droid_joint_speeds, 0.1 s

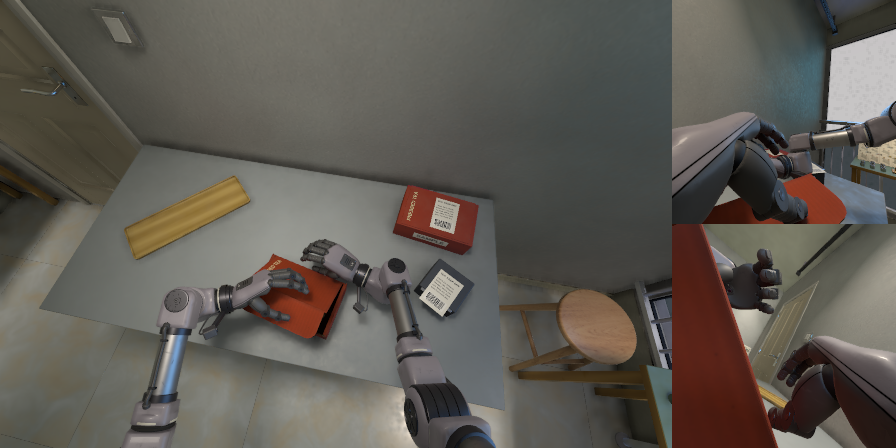R joints 15 -9 58 91 -61 -100, 503 71 108, 26 76 -59, 37 49 79, 37, tips 14 22 124, 23 74 125, 5 74 125, -13 75 122, -34 75 110. L joints -5 16 101 100 -75 -41, 370 98 208, -23 -83 -51, -66 52 -54, 70, tips 15 -4 124, 24 -89 126, 5 -90 125, -15 -90 122, -37 -89 109. Torso joints 592. Base. Head 0 63. Camera 223 0 905, 45 0 -89, 0 -100 0

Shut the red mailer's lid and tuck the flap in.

[0.00, 0.00, 0.01, 0.00, 0.00, 0.00, 0.56, 0.000, 0.000, 0.000, 0.000, 0.000, 0.000, 0.000, 0.000, 0.000, 0.000, 0.000, 0.000, 0.000, 0.000, 0.000, -0.01, -0.01, -0.01, -0.01, 0.00, -0.01, 0.27, 0.000, 0.000, 0.000, 0.000, 0.000, 0.000, 0.000, 0.000, 0.000, 0.000, 0.000, 0.000, 0.000, 0.000, 0.000, 0.000, 0.000, 0.000, 0.00, 0.00, 0.00]
